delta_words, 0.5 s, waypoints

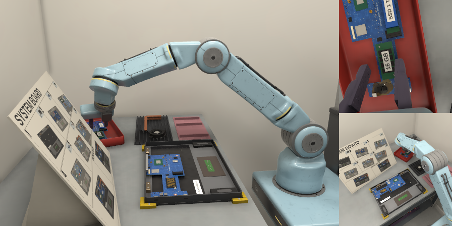R -233 347 1014, -19 85 49, 93 0 36, 38. Camera 1257, 0 29 96, 100 2 0

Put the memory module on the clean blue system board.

R left 3 down 2 away 3 tipaway 0
